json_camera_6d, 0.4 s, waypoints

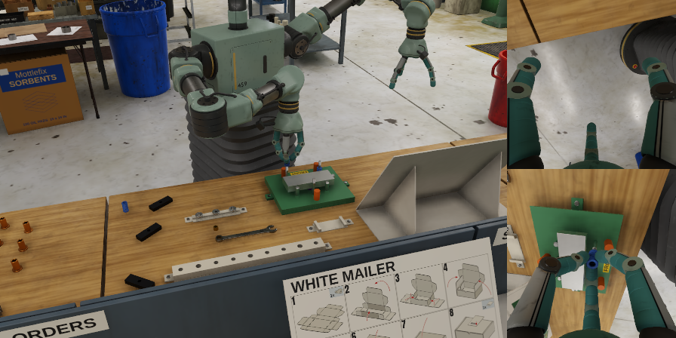R 104 -37 1365, 1 90 43, 19 -42 89, 11, tips 0 -12 146, 12 7 147, -12 7 146. L 544 -312 1554, 3 86 52, -83 31 -46, 142, tips 0 82 147, 71 -41 147, -71 -41 147. Base. Camera 788, -3 -86 -52
{"right": {"position": [0.104, -0.037, 1.365], "rotation": [-0.981, -0.077, 0.179, 0.194, -0.422, 0.886], "gripper": 0.011, "thumb": [0.000, -0.012, 0.146], "index": [0.012, 0.007, 0.147], "middle": [-0.012, 0.007, 0.146]}, "left": {"position": [0.544, -0.312, 1.554], "rotation": [0.556, 0.417, -0.719, -0.830, 0.308, -0.464], "gripper": 0.142, "thumb": [0.000, 0.082, 0.147], "index": [0.071, -0.041, 0.147], "middle": [-0.071, -0.041, 0.147]}, "base": [0.000, 0.000, 0.000]}

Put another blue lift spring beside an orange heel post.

{"right": {"position": [0.104, -0.031, 1.368], "rotation": [-0.981, -0.077, 0.178, 0.194, -0.422, 0.886], "gripper": 0.000, "thumb": [0.001, -0.005, 0.143], "index": [-0.001, 0.001, 0.140], "middle": [0.000, 0.003, 0.140]}, "left": {"position": [0.543, -0.312, 1.554], "rotation": [0.556, 0.417, -0.719, -0.830, 0.309, -0.463], "gripper": 0.142, "thumb": [0.000, 0.082, 0.147], "index": [0.071, -0.041, 0.147], "middle": [-0.071, -0.041, 0.147]}, "base": [0.000, 0.000, 0.000]}
